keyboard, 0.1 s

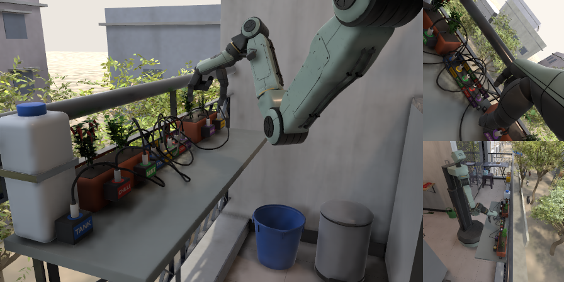R -18 185 1117, -13 98 15, -99 -13 -2, 53, tips 20 7 149, 20 106 150, 8 52 89, -13 48 80. Base. Camera 371, 0 28 96, 100 0 0

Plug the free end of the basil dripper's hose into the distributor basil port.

> d1 r4 s1 k2 e2 x1
